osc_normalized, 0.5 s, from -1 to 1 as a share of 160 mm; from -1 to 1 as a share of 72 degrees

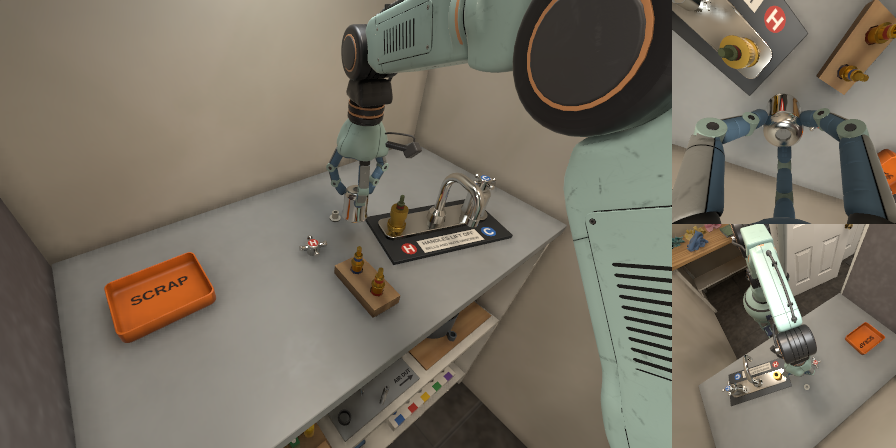R 520 -131 120, 0 0 -100, 3 100 0, 42, tips 0 -29 146, 23 15 146, -26 16 146. Base. Camera 122 237 490, 60 -48 -64, -59 -80 5

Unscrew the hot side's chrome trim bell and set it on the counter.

[0.037, 0.070, -0.393, 0.000, 0.003, -0.164, 0.62, 0.000, 0.000, 0.000, 0.005, -0.006, 0.000, 0.000, 0.000, 0.000, 0.000, 0.000, 0.000]
